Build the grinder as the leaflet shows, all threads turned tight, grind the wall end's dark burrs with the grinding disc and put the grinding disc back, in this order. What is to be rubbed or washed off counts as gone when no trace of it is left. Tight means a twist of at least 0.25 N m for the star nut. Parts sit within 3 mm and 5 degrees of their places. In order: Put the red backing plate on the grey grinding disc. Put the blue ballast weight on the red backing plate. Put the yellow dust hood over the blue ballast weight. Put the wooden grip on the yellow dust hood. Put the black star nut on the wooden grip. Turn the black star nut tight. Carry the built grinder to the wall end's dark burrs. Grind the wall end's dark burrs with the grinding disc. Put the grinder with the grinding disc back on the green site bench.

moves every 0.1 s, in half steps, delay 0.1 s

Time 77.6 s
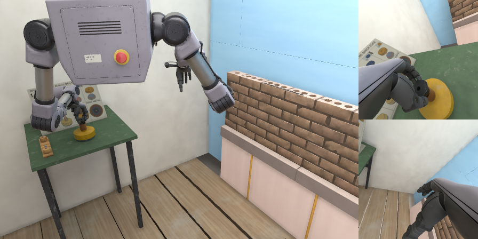C526 R498612585501600504497496600096t515488623i526605624m505606625r484606622l460602603e541599498 L351658587499600500467500406041t516482624i523426625m505426625r488457555l472460551e359608485

L500510494500604498500
L500510494500602498500
L500510496498604498500
L500510496498606498500
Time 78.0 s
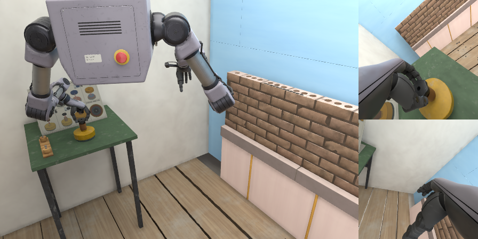C526 R498612585501600504497496600096t515488623i526605624m505606625r484606622l460602603e541599498 L351658586499600501411500455041t516482624i523426625m505426625r488457555l472460551e350602501

L500510496498604500500t503457483
L500510496498604500500
L500510498496598500500t502467489i499517496m500516495
L500506498496578502500t501488498i500506499m500506499
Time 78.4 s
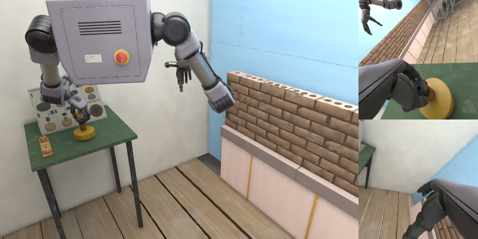C526 R498612585501600504497496600096t515488623i526605624m505606625r484606622l460602603e541599498 L351658586500600501405500531041t516481624i523426625m505425625r488457555l472460551e357593525

L500502496498552502500t501501500i500501500m500501500
L500502496500524500500t500501500i500500501m500501500
L500502496498508500500t500501500i500499500m500499500
L500502498
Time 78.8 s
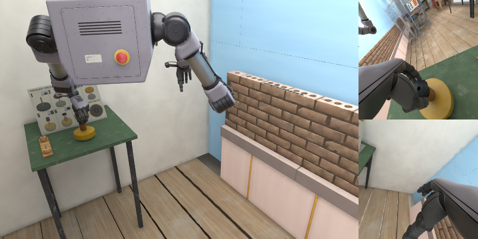C526 R499612585501600504497496600096t515488623i526605624m505606625r484606622l460602603e541599498 L351658586501600501425500567045t517484624i523424626m505424625r488457555l472460551e364587536

Lt501502500i500497500m500497500
Lt500506500i501494500m500494500r500501503l500501502
Lt499507500i501493500m500493500r500501505l500501504
Lt498504500i500496500m500496500r500501505l500501504
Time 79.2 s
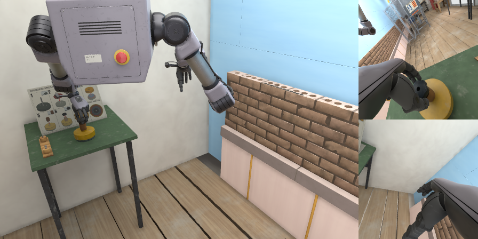C526 R498612585501600504497496600096t515488623i526605624m505606625r484606622l460602603e541599498 L351659586500600500426501567050t517486624i523421626m505421626r488457556l472460551e364586537

Lt499500500i500499500m500499500r500501505l500501505
L500498500500492500500m500501500r500501505l500501504
L500498500500478500500r500501504l500501504
L500498498500454502500r500501503l500501502
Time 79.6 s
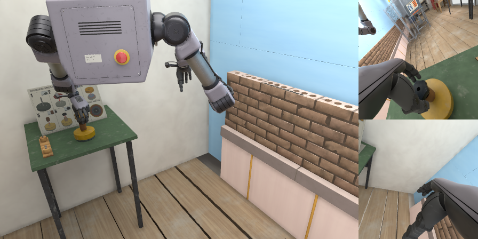C526 R499612585501600504497496600096t515488623i526605624m505606625r484606622l460602603e541599498 L351658586500600500423500564057t516489624i524417626m505417625r489459563l473462558e363588535

L500500498502424502500r500501502
L500502498502406500500
L500500498500400498500
L502500500502396498500
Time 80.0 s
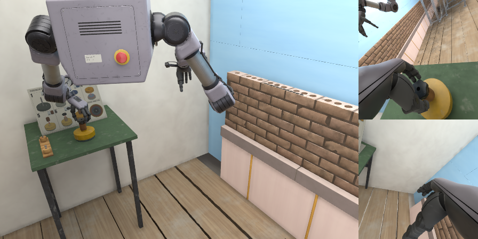C526 R498612585501600504497496600096t515488623i526605624m505606625r484606622l460602603e541599498 L351658586498600500402499520057t516489624i524417626m505418626r489460566l473462559e356595522

L504500498502398498500
L504500498502396498500
L502500500504396500500
L504502502504398500500
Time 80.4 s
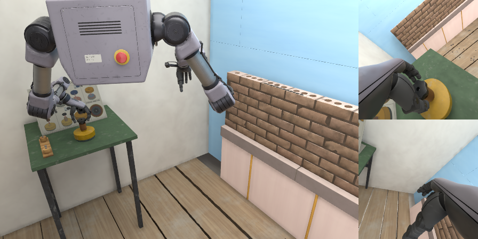C526 R498612585501600504497496600096t515488623i526605624m505606625r484606622l460602603e541599498 L351658586499600498417498445057t516489624i524417626m505418626r489460566l473462559e350603498

L504502502502398500500
L502500504502398500500
L500500504502398502500
L502500502502398502500
